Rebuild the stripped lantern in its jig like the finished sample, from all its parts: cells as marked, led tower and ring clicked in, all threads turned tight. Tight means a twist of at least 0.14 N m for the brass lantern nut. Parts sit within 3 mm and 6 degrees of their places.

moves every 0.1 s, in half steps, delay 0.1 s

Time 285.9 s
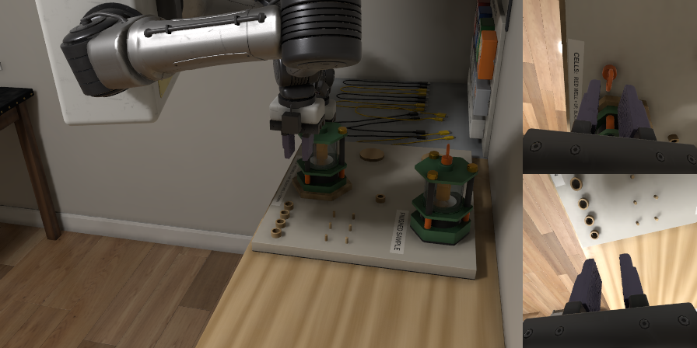C529 R513630502500600501594500466025e518548428 L527661576500600500596500471024e502597651

hold
R500500500
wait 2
L500514502
L498526502
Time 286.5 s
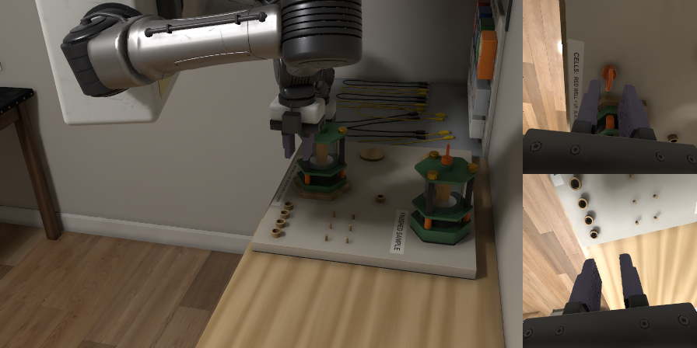C529 R513630502500600500594500466025e518547429 L527661576500600500596500472024e502597651

L496534500502498500500
L498534500
L502532500500500500500
L500528500
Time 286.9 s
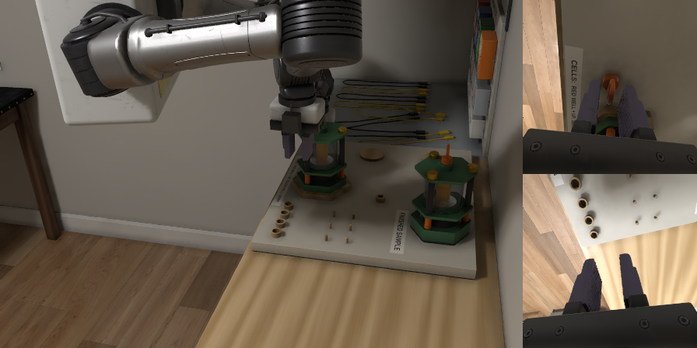C529 R513630502500600500594500466025e518547429 L527668576500600501596500472024e501600650

L500516500
hold
hold
L500500500500500500476
hold
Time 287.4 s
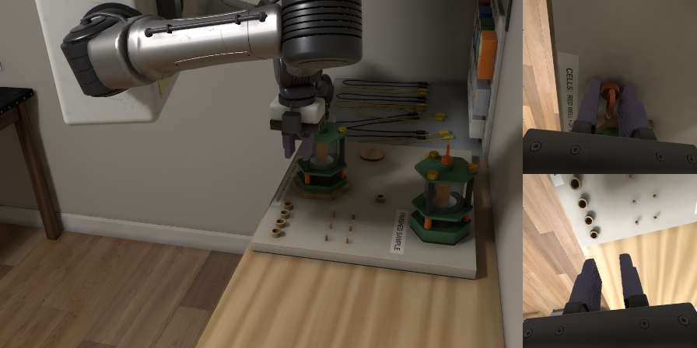C529 R513630502500600500594500466025e518547429 L527671576500600500596500472024e501602650

hold
hold
hold
hold
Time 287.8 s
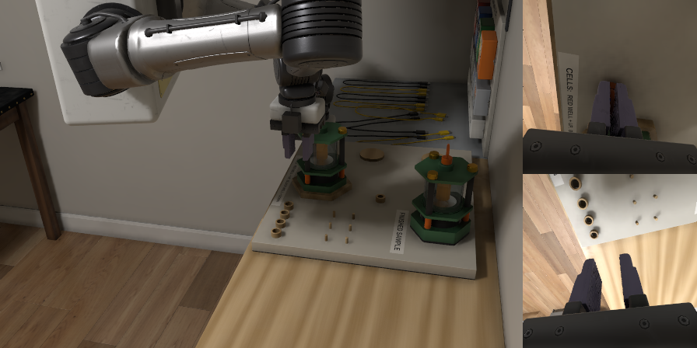C529 R513630502500600500594500466025e518547429 L527671576500600500596500472005e501602650

hold
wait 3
L500478500
L500454500
L502426500
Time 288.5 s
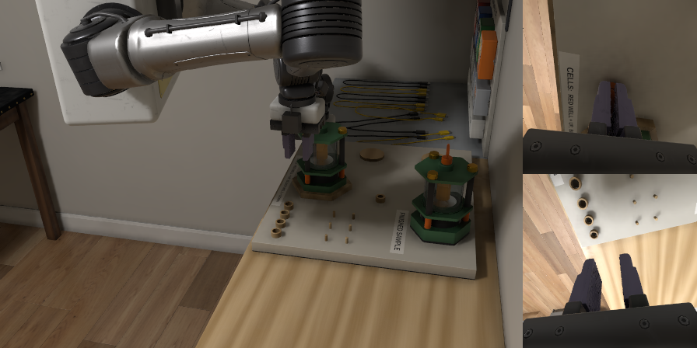C529 R513630502500600500594500466025e518547429 L526670576500600500596500472004e501602650

L502408500
L500398500
L500398500e511450511
L500406498e514450505
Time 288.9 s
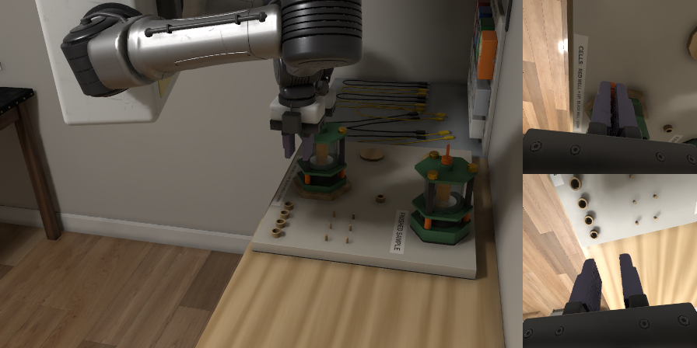C529 R513630502500600500594500466025e518547429 L527652576500600500596500472004e502594653

R500500500 L501414492
L501426466
L504438436
L506450414500498500500
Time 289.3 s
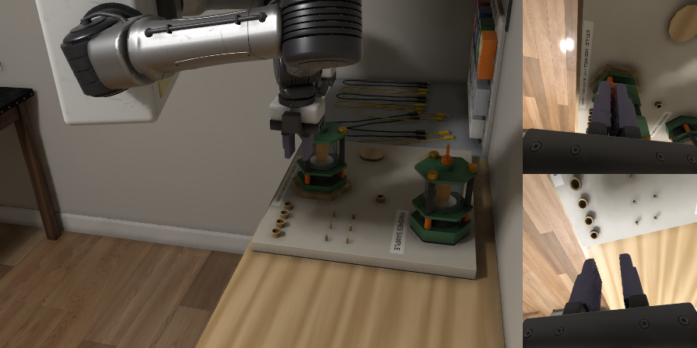C529 R513630502500600500594500466025e518548429 L527633573500600500596500472004e506585652

L505462406
L503476408
L504488416
L503508444
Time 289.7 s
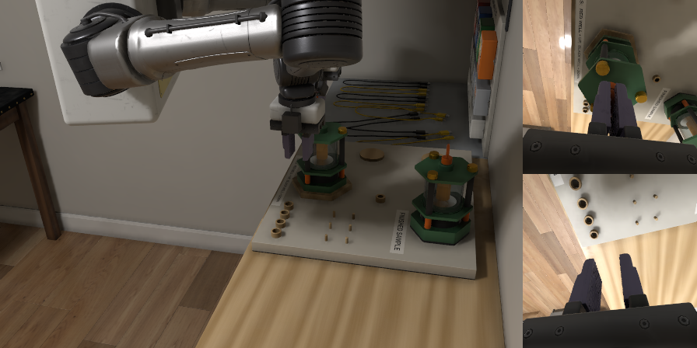C529 R513630502500600500594500466025e518548429 L528624554500600501596500473004e519584635

L502522476
L500520496
hold
hold
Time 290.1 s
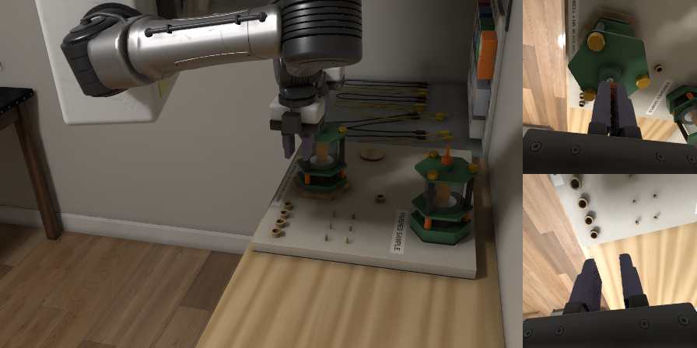C529 R513630502500600500594500466025e518548429 L528627547500600500596500473004e523586628

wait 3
L500500500
hold
hold
L500512500
L500522502
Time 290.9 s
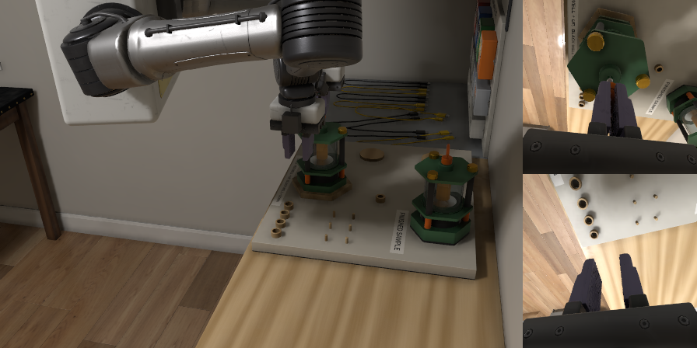C529 R513630502500600500594500466025e518548429 L528627547500600500596500473004e523586628

L500524502
L500520502
hold
hold
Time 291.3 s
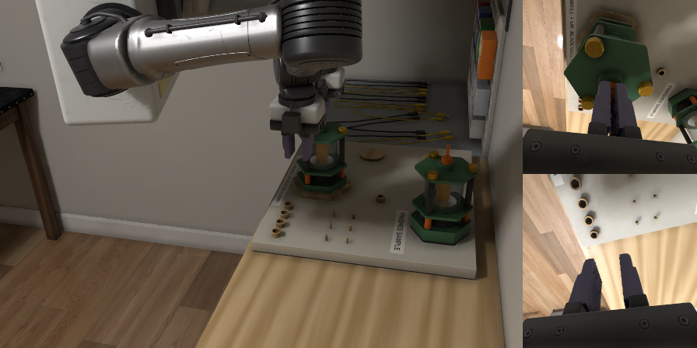C529 R513630502500600500594500466025e518548429 L528632547500600500596500473004e522589628

L500500500
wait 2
L498506500
L498512500
L498520502
L496524502
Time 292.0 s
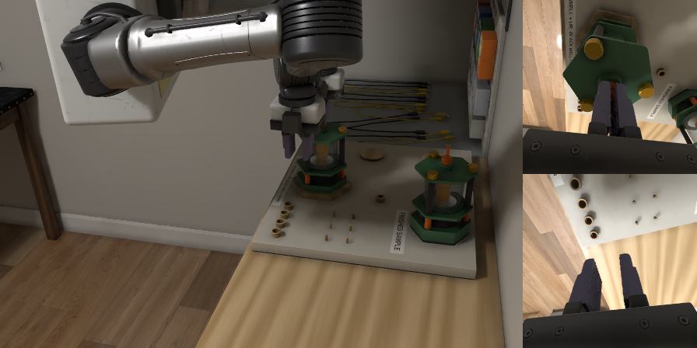C529 R513630502500600500594500466025e518547429 L528632547500600500596500473004e522589628

L496526502
hold
hold
L496532502
L494536503
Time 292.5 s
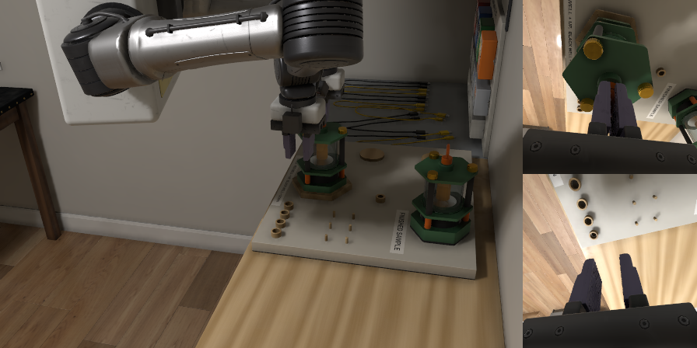C529 R513630502500600500594500466025e518548429 L528632547500600500596500473004e522589628

L494536503
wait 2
L496526504
L498516502
L498508502
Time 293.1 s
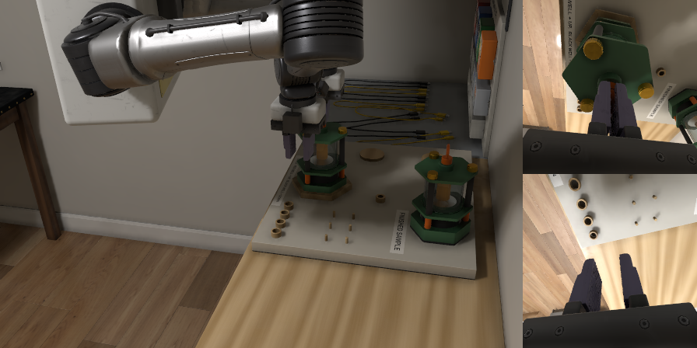C529 R513630502500600500594500466025e518548429 L528632547500600500596500473004e522590629

L498502500502500502517
L500500500
L500500500500500500500
hold
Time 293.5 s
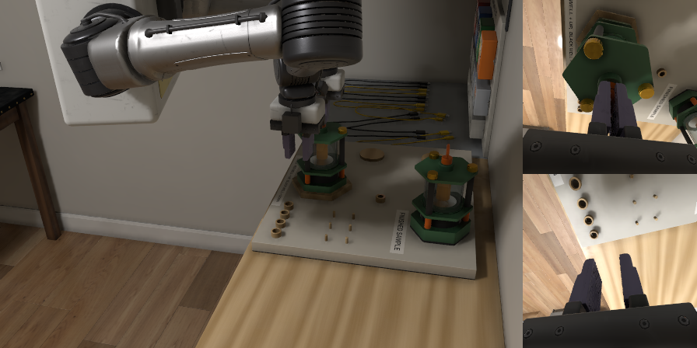C529 R513630502500600500594500466025e518548429 L528632547500600500596500473004e522590628

hold
hold
L500496500
L500478500
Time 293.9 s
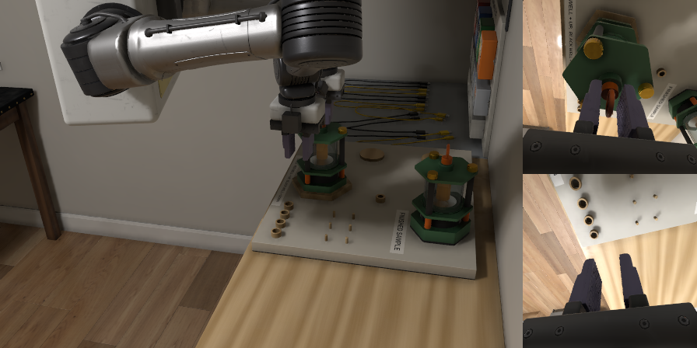C529 R513630502500600500594500466025e518547429 L528632547500600500596500473021e522589628

L500456502
L499444510500498500500e505462509
L498444524500494500538
L497456554500486500500
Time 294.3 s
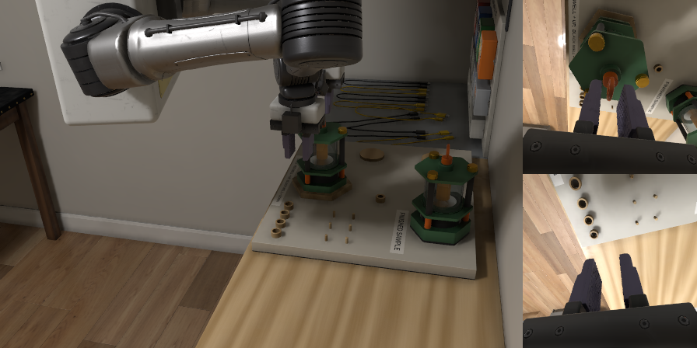C529 R513630502500600500594500466025e518548429 L528625548500600500596500473021e523585629

L496472584500478500500
L494484604500474500500
L494492608500472500500
L494500606500472502500
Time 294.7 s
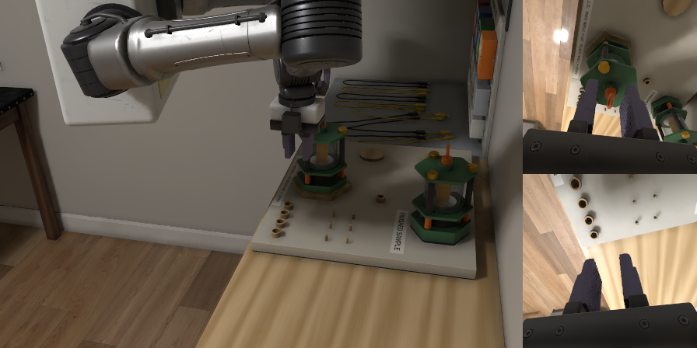C529 R513630502500600500594500466025e518548429 L527617563500600500599500487033e515580644

L495508598500474502500
L495516574502482500500
L498520546502488500500
L500514520500494500500
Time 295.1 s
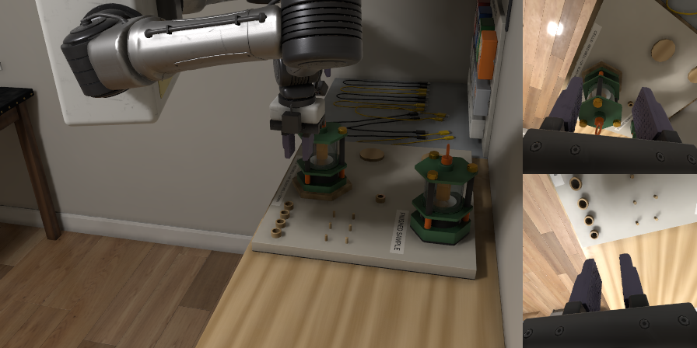C529 R513630502500600500594500466025e518548429 L526619584500600500600500505059e499578660

L501506508
hold
hold
hold
